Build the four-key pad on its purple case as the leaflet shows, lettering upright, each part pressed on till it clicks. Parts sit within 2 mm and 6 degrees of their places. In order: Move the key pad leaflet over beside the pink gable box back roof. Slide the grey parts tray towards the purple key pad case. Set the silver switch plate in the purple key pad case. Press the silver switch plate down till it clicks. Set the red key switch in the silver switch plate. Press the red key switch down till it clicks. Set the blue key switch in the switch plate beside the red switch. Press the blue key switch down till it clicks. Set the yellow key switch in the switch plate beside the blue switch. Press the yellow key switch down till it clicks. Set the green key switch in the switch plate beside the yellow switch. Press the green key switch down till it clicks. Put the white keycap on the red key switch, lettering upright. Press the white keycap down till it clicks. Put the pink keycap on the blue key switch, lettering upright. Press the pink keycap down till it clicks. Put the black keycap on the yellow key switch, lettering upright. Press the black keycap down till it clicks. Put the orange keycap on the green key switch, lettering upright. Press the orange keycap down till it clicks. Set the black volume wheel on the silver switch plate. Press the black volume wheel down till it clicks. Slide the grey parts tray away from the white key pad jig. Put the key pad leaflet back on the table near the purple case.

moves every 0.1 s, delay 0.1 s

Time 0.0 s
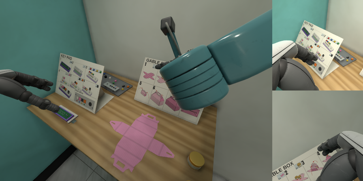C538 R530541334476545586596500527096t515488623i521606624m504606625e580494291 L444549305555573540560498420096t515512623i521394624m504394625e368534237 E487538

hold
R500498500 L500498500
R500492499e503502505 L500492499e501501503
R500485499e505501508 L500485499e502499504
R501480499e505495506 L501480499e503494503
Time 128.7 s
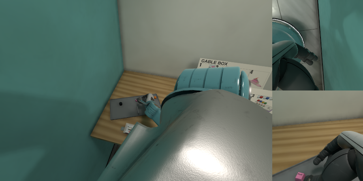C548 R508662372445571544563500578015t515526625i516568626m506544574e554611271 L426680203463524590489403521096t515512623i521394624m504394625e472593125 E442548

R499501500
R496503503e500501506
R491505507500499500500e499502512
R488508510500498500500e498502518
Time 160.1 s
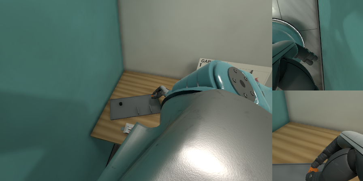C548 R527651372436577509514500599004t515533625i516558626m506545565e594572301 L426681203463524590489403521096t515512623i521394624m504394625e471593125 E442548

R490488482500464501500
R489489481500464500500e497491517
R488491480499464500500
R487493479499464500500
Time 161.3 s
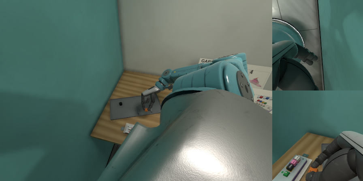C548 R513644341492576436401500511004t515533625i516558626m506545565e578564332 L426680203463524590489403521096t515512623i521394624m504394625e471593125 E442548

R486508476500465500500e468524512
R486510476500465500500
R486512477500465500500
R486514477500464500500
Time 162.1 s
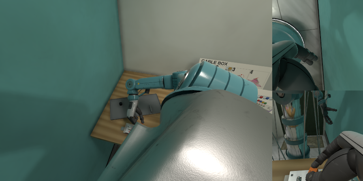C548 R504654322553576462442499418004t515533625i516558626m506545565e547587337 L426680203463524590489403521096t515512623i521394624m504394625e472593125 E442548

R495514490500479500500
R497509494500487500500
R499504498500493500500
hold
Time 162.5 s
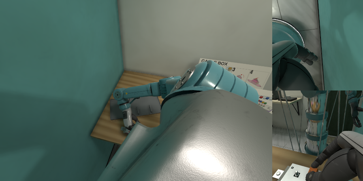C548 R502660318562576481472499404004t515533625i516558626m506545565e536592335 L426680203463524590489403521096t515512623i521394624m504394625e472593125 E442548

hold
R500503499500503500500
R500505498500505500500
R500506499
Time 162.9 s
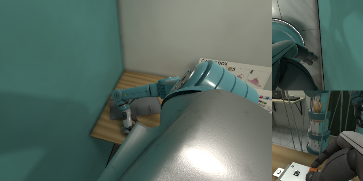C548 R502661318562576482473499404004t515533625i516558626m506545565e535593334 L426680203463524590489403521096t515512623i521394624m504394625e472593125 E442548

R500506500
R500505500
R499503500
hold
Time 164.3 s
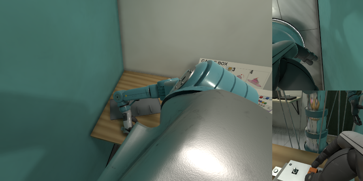C548 R502664318561576480470499405007t515530625i516559626m506545565e534594333 L426680203463524590489403521096t515512623i521394624m504394625e471593125 E442548

Rt500492499i499509499m500501503
Rt500496499i500506499m500499506
Rt500500499m500499505
R500499501t500502500m500500502
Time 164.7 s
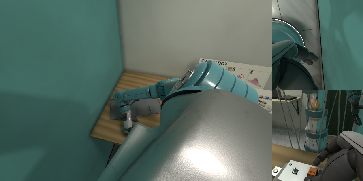C548 R502664318561576480470499405017t515524624i515567625m506545568e534594333 L426680203463524590489403521096t515512623i521394624m504394625e472593125 E442548

R500494502m500500502
R501489504m500500502
R503491511
R504496518m500500502
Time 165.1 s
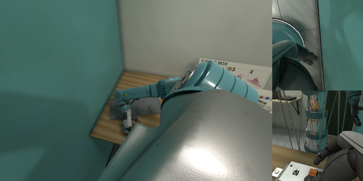C548 R502661319561576480470499405016t515525624i515568625m507544572e535593334 L426680203463524590489403521096t515512623i521394624m504394625e472593125 E442548

R502503514
R500508505
R500511500
R501512500
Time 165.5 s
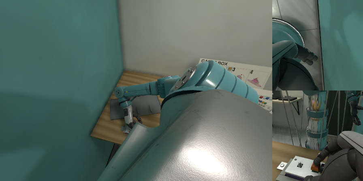C548 R503662323561576479470499405015t515525624i516568625m507544574e534592335 L426680203463524590489403521096t515512623i521394624m504394625e471593125 E442548

R502512501
R502509501i498502501m500500501
R503501501i498503502
R501492500i496503502
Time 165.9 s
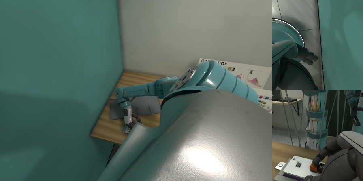C548 R503663324561576478470497405014t515525624i518566624m507544574e532593335 L426681203463523590489403521096t515512623i521394624m504394625e471593126 E442548

R492485497
R483481495i499500500
R480484495i501499499
R484490496
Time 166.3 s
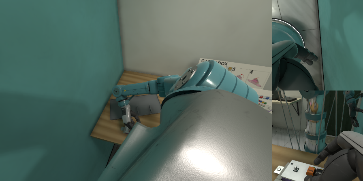C548 R499657323561576480470499405016t515525624i514569626m507544574e533591336 L426680203463524590489403521096t515512623i521394624m504394625e471593125 E442548

R491496497
R497499499
hold
R500500500
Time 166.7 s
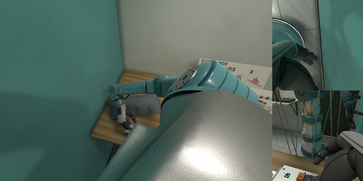C548 R495654321561576480470499405015t515525624i515568625m507544575e530591336 L426680203463524590489403521096t515512623i521394624m504394625e471593125 E442548

R500500501500502500500t500498500i500502500
R499498505500509500500
R498496511500518500500
R498496516500526499500e519497502
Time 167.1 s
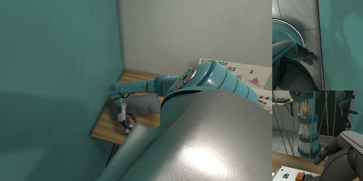C548 R494654323559576475461499408018t515524624i515570625m507544575e532591337 L426680203463524590489403521096t515512623i521394624m504394625e472593125 E442548

R497497520500532499500
R497498521499535499500
R496499522499536500500
R497500521499535500500
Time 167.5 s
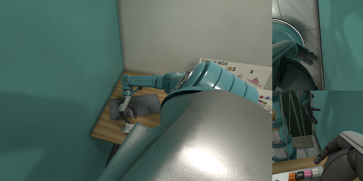C548 R492652330542575449423500436018t515523624i515570625m507544575e541588337 L426680203463524590489403521096t515512623i521394624m504394625e472593125 E442548

R497501521499535500500
R497502520500535500500
R498502520500535500500
R498503519499535500500e531496487
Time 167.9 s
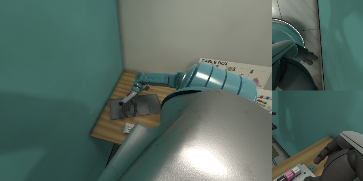C548 R490652339511575434401500483018t515523624i515570625m507544575e553585336 L426680203463524590489403521096t515512623i521394624m504394625e472593125 E442548

R498503518499536501500e530498485
R497504517499536501500e530497483
R497504517499535500500e527497482
R497504516499535501500
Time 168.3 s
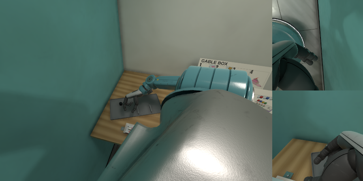C548 R488654347476573437407500536018t515523624i515570625m507544575e565584330 L426680203463524590489403521096t515512623i521394624m504394625e471593125 E442548

R497505515500535501500
R497505514500536501500
R495505514500536501500
R494505514500535502500
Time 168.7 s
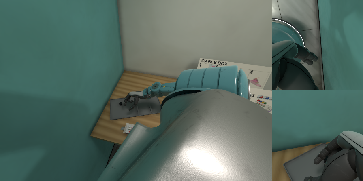C548 R485656355446573457438500578018t515523624i515570625m507544575e574583323 L426680203463524590489403521096t515512623i521394624m504394625e471593125 E442548

R494506514500535502500e500498502
R495507514500535501500e496510494
R496508513499535500500e493524483
R495508510499533500500e488531477
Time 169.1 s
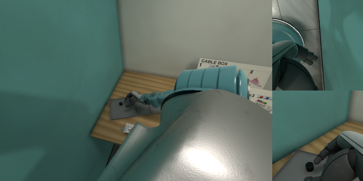C548 R483658363430571490485499599018t515523624i515570625m507544575e575583322 L426680203463524590489403521096t515512623i521394624m504394625e472593125 E442548

R494508509500530500500e483532477
R495506507501522500500e484525481
R497504505501514500500
hold
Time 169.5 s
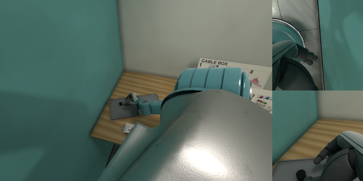C548 R481661367431571516523500597018t515523624i515570625m507544575e569595313 L426680203463524590489403521096t515512623i521394624m504394625e472593125 E442548

R499501500500502500500
R500500500
hold
hold
hold
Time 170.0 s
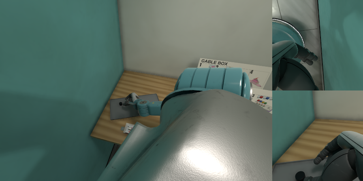C548 R481661368432571519527500596018t515523624i515570625m507544575e568597312 L426680203463524590489403521096t515512623i521394624m504394625e472593125 E442548

R495503501
R489506503
R484508504
R483511504500499500500
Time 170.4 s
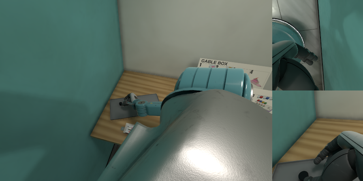C548 R478663369432571519527500596018t515523624i515570625m507544575e565599312 L426680203463524590489403521096t515512623i521394624m504394625e472593125 E442548

R486513504
R490514503
R495512501
R498508500
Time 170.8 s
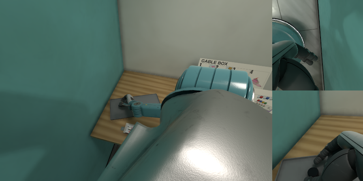C548 R472668370432571518526500597018t515523624i515570625m507544575e558603311 L426680203463524590489403521096t515512623i521394624m504394625e472593125 E442548

R499504500
hold
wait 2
Rt500505500i500496500
hold
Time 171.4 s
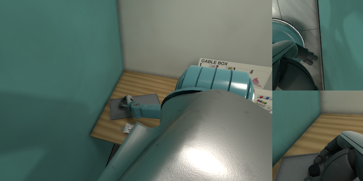C548 R472670370432571519526500597018t515523624i515570625m507544575e556604310 L426680203463524590489403521096t515512623i521394624m504394625e472593125 E442548

Rt500505500i500495500
Rt500504500i500495500
Rt500504500i500495500
Rt500504500i500495500
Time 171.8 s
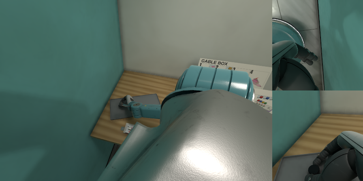C548 R472670370432571519526500597010t515529624i515565625m507544575e556604310 L426680203463524590489403521096t515512623i521394624m504394625e472593125 E442548

Rt500502499i500497499m500500499
Rt500506498i501494498m500500497
Rt501510497i502490497
Rm500500497
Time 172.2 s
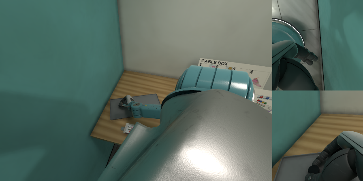C548 R472670370432571519526500597009t515530624i515563625m507544573e556604310 L426680203463524590489403521096t515512623i521394624m504394625e472593125 E442548

R500499500t500511497i501490497m500500497
R500496500m500500497e503497504
R501493501m500500497e504495506
R500490500e505495505
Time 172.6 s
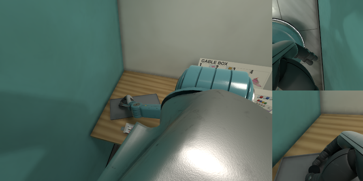C548 R472669370432571519526500597007t515531624i515562625m507544570e557604311 L426680203463524590489403521096t515512623i521394624m504394625e472593125 E442548

R504488494t501510497m500500497e511494501
R512486485e519492496
R521485474m500500497e528490489
R528486464500500501500e534488482
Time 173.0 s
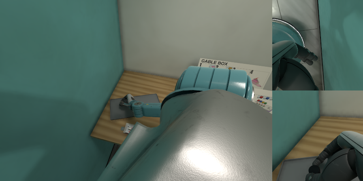C548 R474664367432571518526500597007t515531624i515562625m507544566e562601311 L426680203463524590489403521096t515512623i521394624m504394625e472593125 E442548

R532489457m500500497e536486476
R534491455e535485472
R535494455e532484469
R535497455e529483466
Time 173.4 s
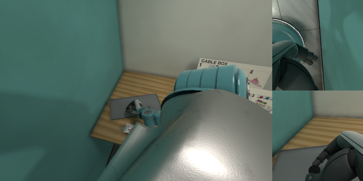C548 R487659350432571518526500597007t515531624i515562625m507544563e577595302 L426680203463524590489403521096t515512623i521394624m504394625e472593125 E442548

R535499455e526482464
R535501454e523481463
R534503456e518481465
R531506459e513483470
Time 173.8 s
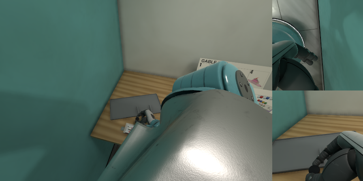C548 R503658331432571519526500597007t515531624i515562625m507544563e588587287 L426680203463524590489403521096t515512623i521394624m504394625e472593125 E442548

R525507467e509487477
R516507478e504493486
R509505489
R503502496
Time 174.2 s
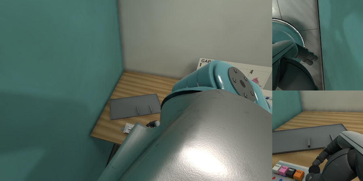C548 R513661316431570519526500597007t515531624i515562625m507544563e593581277 L426680203463524590489403521096t515512623i521394624m504394625e471593125 E442548

hold
hold
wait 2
R499502501
R498503501
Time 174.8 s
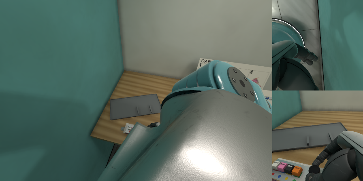C548 R514661315431570518526500597007t515531624i515562625m507544563e593581276 L426681203463524590489403521096t515512623i521394624m504394625e471593125 E442548

R499504500
R500504500
R500505500
R500505500t502510497m500501500e498503494
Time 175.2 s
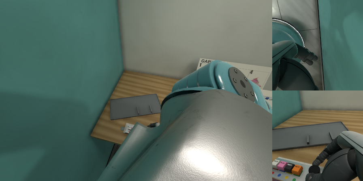C548 R513663316431570518526500597007t515531624i515562625m507544563e592582276 L426681203463524590489403521096t515512623i521394624m504394625e471593125 E442548

R500504500e497504491
R500503500e498502492
R500502500
hold
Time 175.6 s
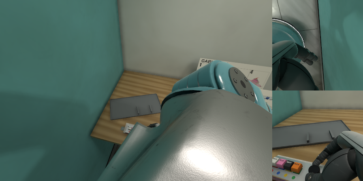C548 R513665315431570518526500597008t516531624i515562625m507545563e591583273 L426680203463524590489403521096t515512623i521394624m504394625e472593125 E442548

hold
hold
Rt500505499i501495499
Rt500499500i500499500
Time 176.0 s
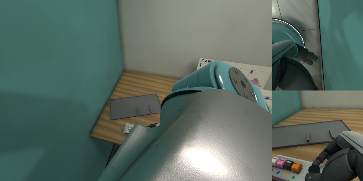C548 R513665316431570518526500597008t516531624i515562625m507545563e591583273 L426680203463524590489403521096t515512623i521394624m504394625e472593125 E442548

Ri500501500
Rt500499500i500502500
Rt500498500i500502500
Rt500497500i500503500
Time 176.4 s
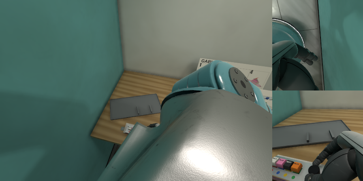C548 R513665316431570518526500597011t516529624i515564625m507545563e591583273 L426680203463524590489403521096t515512623i521394624m504394625e472593125 E442548

Rt500495500i500505500m500499504
Ri500505500m500499506
Rm499500506
Rm499500506
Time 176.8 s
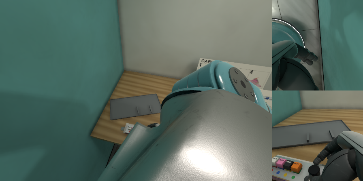C548 R513665316431570518526500597017t516525624i515569626m507544566e591583273 L426680203463524590489403521096t515512623i521394624m504394625e472593125 E442548

R500496499m500500502
R500489498m500500502
R500487494500501498500m500500502
R499490489499501495500
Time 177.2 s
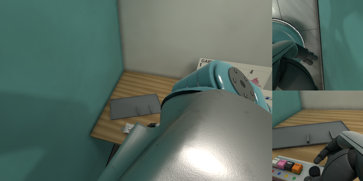C548 R513663315431570518526500597018t516524624i515571626m506544571e592582272 L426680203463524590489403521096t515512623i521394624m504394625e472593125 E442548

R498494487498500494500m500500502
R498499489498500495500m500500502
R499503493499500496500
R499507497
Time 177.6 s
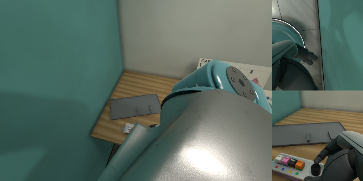C548 R513660310437576517527500596018t516524624i515571626m506544573e592580269 L426680203463524590489403521096t515512623i521394624m504394625e472593125 E442548

R500510499
R500512500
R500513499i499501500
R499512498t499499500
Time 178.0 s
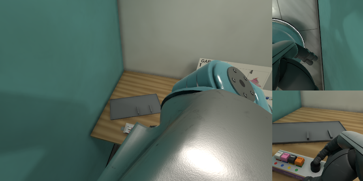C548 R513662310438576519527498596018t516524624i517569625m506544574e591582269 L426681203463524590489403521096t515512623i521394624m504394625e471593126 E442548

R499506498
R499497498i497503501
R504489501i497503501e508490507
R514484506i498501501e513481511
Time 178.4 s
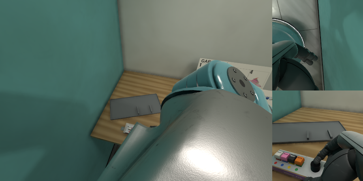C548 R513662310439577518527499596019t515523624i516571625m506544574e591582268 L426680203463524590489403521096t515512623i521394624m504394625e472593125 E442548

R519485507i500499500e514478510
R518490507
R512495505
R505498502
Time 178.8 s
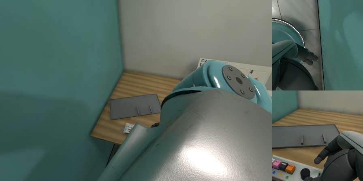C548 R520656312438577517527500596019t515523624i515571626m506544574e596573272 L426680203463524590489403521096t515512623i521394624m504394625e471593125 E442548

hold
hold
R491496511501496501500t500504500i500495500
R481493522502492501500
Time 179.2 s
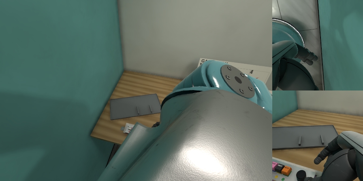C548 R521656313438577517527500596019t515523624i515571625m506544574e597572272 L426680203463524590489403521096t515512623i521394624m504394625e472593125 E442548

R472496533503488501500t500504500e495511538
R465500539503486502500i500497499e490515547
R463505542503485502500t501505499i501493498m500500498e485516550
R463509541503485502500t500499500i500499500m500499500e481519538
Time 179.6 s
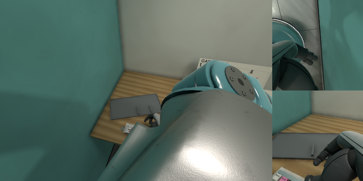C548 R510654325434575510511497599013t515527624i515566625m506544574e595577286 L426680203463524590489403521096t515512623i521394624m504394625e472593125 E442548

R466512539503486502500t500502500i500497500e479524520
R470513534503487502500t501505499i501495499m500500498e479526507
R479511524502491502500t500500501i500503501m500501501e482522501
R488509514501494501500e488514500
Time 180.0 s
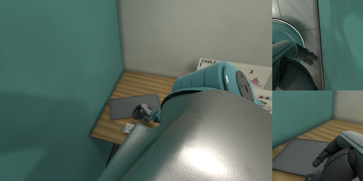C548 R495659342431572499490492599007t515530624i516561624m506543573e586587297 L426680203463524590489403521096t515512623i521394624m504394625e472593125 E442548

R495505506i499505501m500500502e494507500
Re498502500
hold
hold
